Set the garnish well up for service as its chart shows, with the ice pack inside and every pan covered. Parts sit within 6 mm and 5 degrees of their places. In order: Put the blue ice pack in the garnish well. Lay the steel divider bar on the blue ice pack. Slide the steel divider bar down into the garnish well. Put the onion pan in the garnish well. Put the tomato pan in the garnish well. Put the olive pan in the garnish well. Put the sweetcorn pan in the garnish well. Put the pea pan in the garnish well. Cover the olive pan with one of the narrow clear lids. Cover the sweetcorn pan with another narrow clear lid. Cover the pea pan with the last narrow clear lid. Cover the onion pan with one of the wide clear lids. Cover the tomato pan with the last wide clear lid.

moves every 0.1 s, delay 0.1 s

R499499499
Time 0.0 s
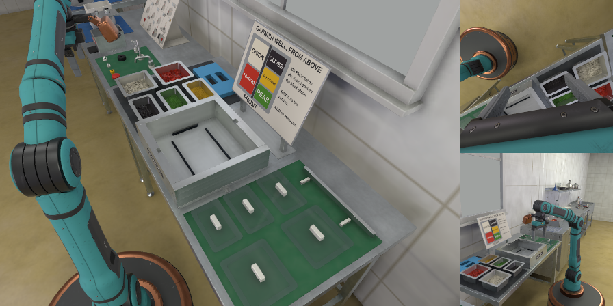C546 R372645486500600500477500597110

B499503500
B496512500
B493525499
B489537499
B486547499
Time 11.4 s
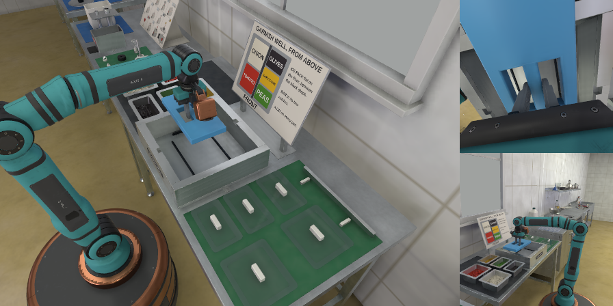C546 R466693475500600501587500550024

R513519465
R509528475
R506541486
R503548493
R501546497
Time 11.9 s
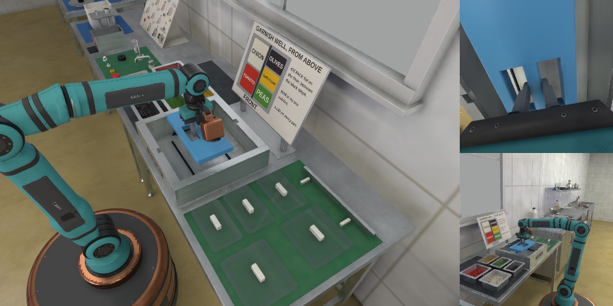C546 R471703460500600500587500550024

R500536499
R499520499
hold
hold
hold
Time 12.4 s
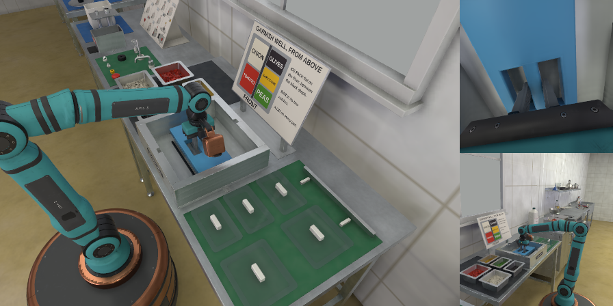C546 R471718460500600500587500550024

hold
hold
R500497500
hold
R500497501
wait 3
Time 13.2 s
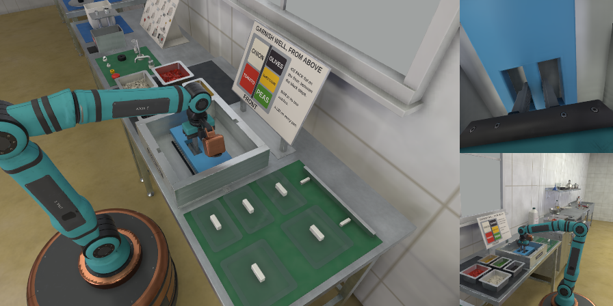C546 R472718460500600500587500550024

R499503499
R499509499
R499513499
R499512499
R499507499
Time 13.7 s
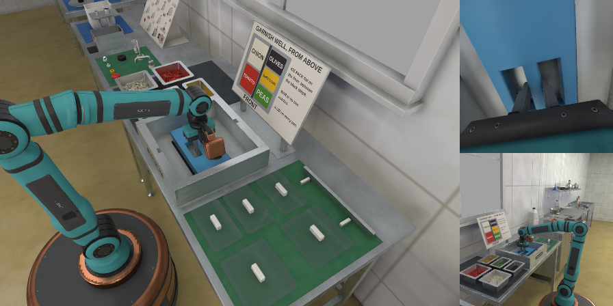C546 R472723460500600500587500550024

hold
hold
R499497500
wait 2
R499499499500500500520
R499498499
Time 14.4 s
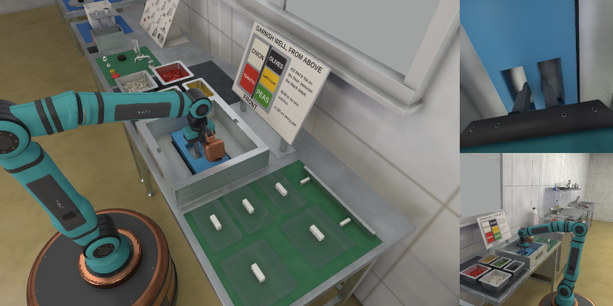C546 R472724460500600500587500550024

hold
R500496500
R500488500
R500476500
R500460499
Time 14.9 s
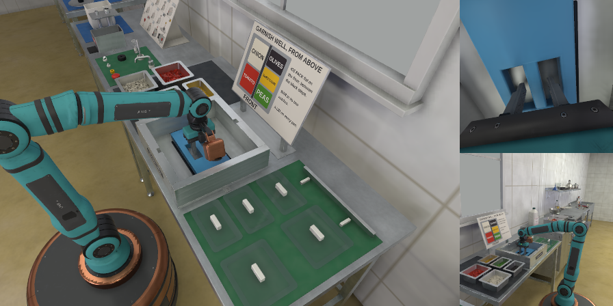C546 R472722460500600500587500550044

R503447498
R509445494
R517450491
R529461485
R539471480
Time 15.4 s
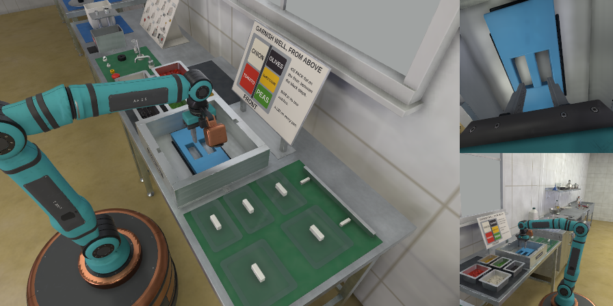C546 R474703459500600500587500550044

R550482475
R558491471500499500492
R563497468
R564499467
R564499467
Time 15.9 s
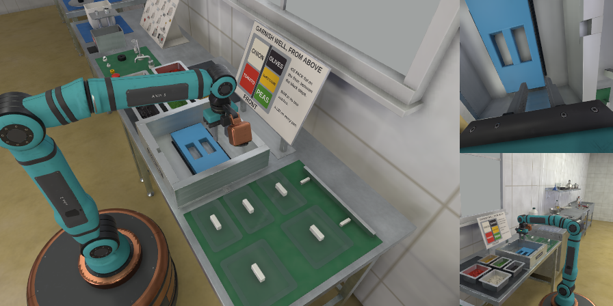C546 R495696449499600500586500550036

R564499467
R565500467
R565500467
R565500467
R565499468
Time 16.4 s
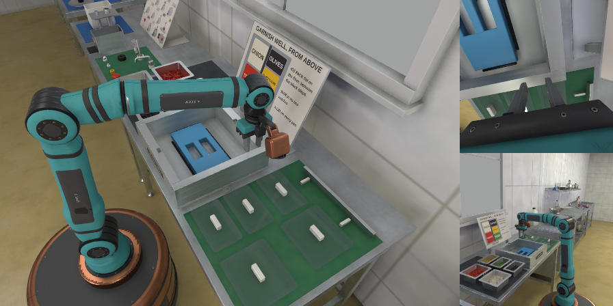C546 R522696436499600500586500551036

R565499468
R565500468
R565500467
R564500468
R564499468
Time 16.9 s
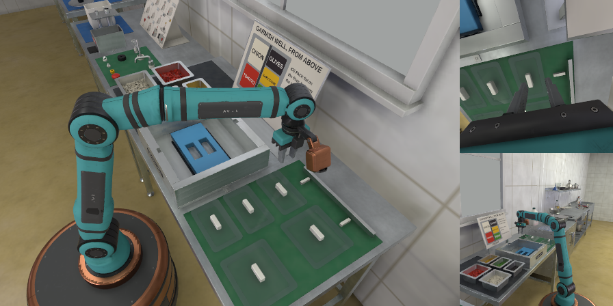C546 R553696421499600500586500551036

R563500468
R562503469500499499500
R559508470
R552517475
R542527479
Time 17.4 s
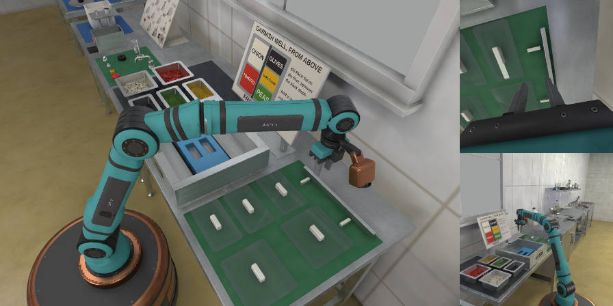C546 R577697409500600500586500551036

R530539485
R520546490
R511544495
R505536498
R501522500
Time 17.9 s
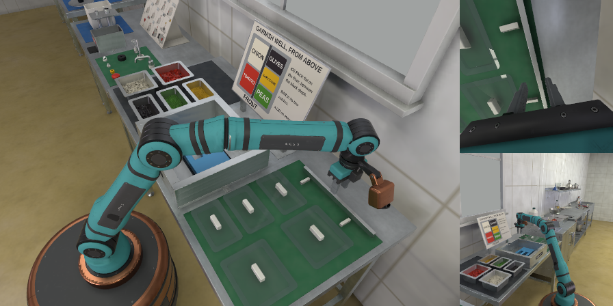C546 R590714402500600500586500551036

hold
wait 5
R498498501
hold
hold
R499504501
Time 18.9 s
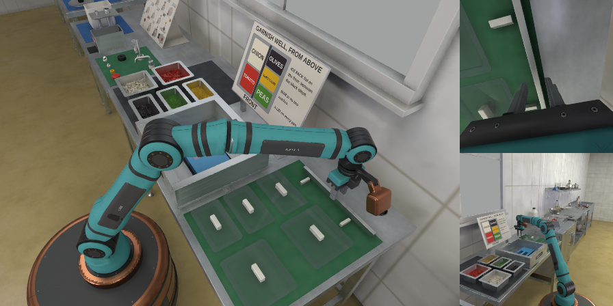C546 R590719403500600500586500551036

R499510501
R500514501
R499514501
R499510500
hold
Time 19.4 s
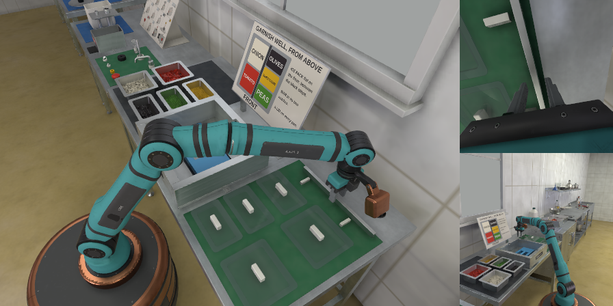C546 R591723403500600500586500551036

hold
hold
R499498501500500500464
hold
hold
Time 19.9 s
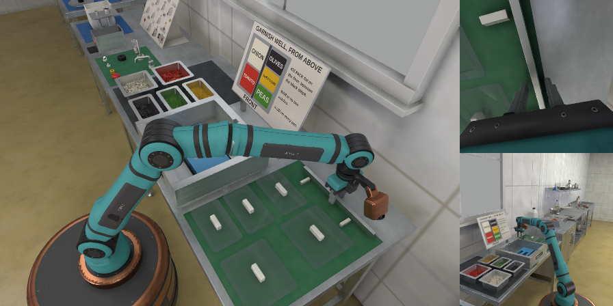C546 R591724403500600500586500551013

hold
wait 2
R499488501
R499475501
R499457500
R498445501
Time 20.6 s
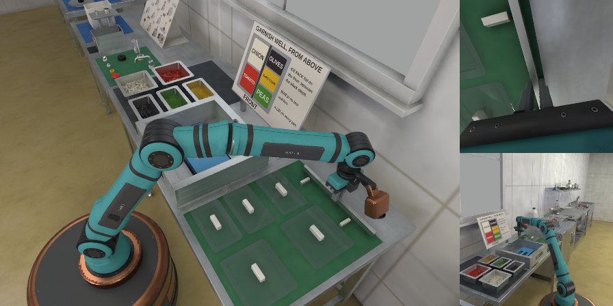C546 R591720403500600500586500551012

R496441502500499499500
R492445504500498499500
R485454507501495498500
R479464511502493497500
R469475517504489495500
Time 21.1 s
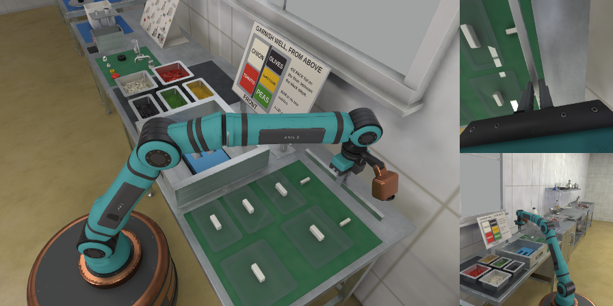C546 R588699404502600501584498554012

R460482522505486493500
R451489527506483492500
R445493529507481492500
R443496531508480492500
R442497531509480492500
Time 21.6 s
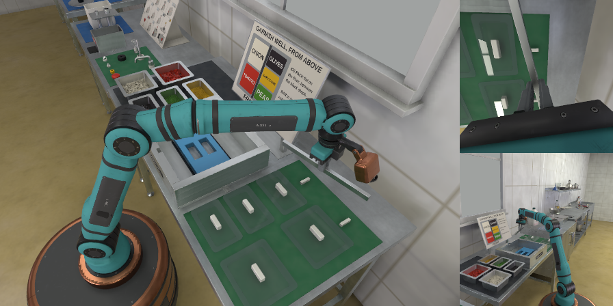C546 R570694414510599510569486571012

R441497531510480493500
R441497531510480493500
R440497531510479494500
R440497532511479495500
R440497532511479496500
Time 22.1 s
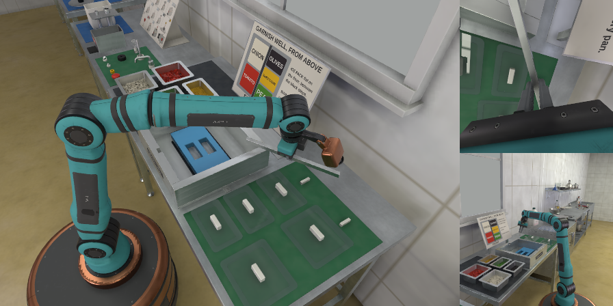C546 R548693425514596525546471584012

R440497531512480496500
R439497531512480497500
R439497531512480498500
R439497531512479498500
R439496531512479499500
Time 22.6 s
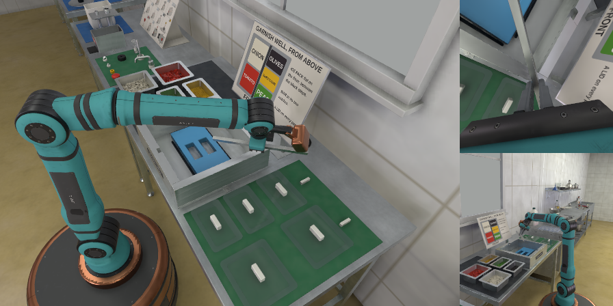C546 R523693438509589544518455588012

R438496531512479500500
R438496531512480501500
R438496530512480501500
R439496530512479502500
R439496531512479503500
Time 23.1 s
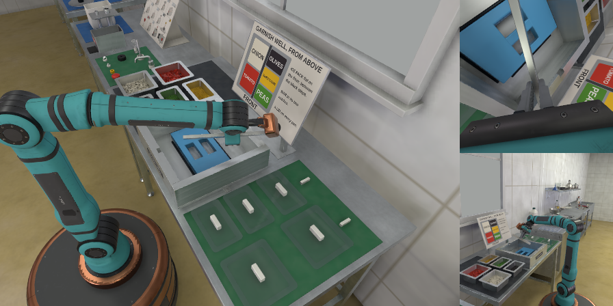C546 R495692453493580560489440579012

R442496531512479504500
R446496531512480504500
R452497530511481504500
R462501527509484504500
R471507522507488504500
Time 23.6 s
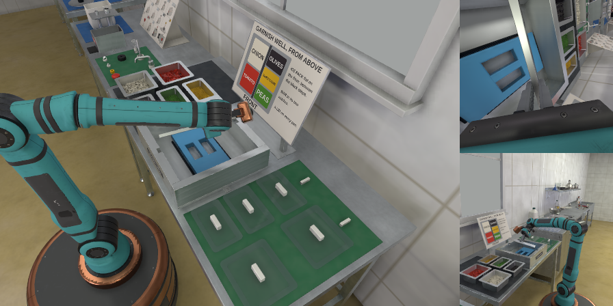C546 R474691464473570566473429564012

R481512515504492503500
R489515508503495502500
R495512504
R498506501
hold
